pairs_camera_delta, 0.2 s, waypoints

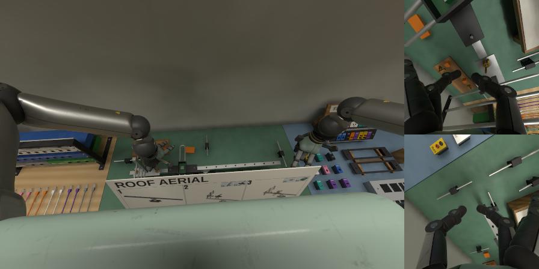R 450 90 720, 0 52 85, -32 81 -49, 18, tips 0 -19 145, 23 102 129, 0 17 147, -23 101 131. L -216 133 727, -8 40 91, -50 77 -39, 18, tips 0 8 138, 23 -102 129, 0 -28 147, -23 -99 133. Base. Camera 846, 0 -52 -85

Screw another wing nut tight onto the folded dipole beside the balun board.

R: position x=+0 y=+0 z=+0 grip=-1 thumb thumb_x=+0 thumb_y=+0 thumb_z=+0 index index_x=+0 index_y=+0 index_z=+0 middle middle_x=+0 middle_y=+0 middle_z=+0 ring ring_x=+0 ring_y=+3 ring_z=-3 | L: position x=+14 y=-27 z=+15 rotation rx=+0.0 ry=+2.8 rz=+4.5 grip=+17 thumb thumb_x=+0 thumb_y=+15 thumb_z=+7 index index_x=+0 index_y=+1 index_z=+1 middle middle_x=+0 middle_y=+1 middle_z=+0 ring ring_x=+0 ring_y=-3 ring_z=-3 | base forward=+0 left=+0 turn_left=+0.0
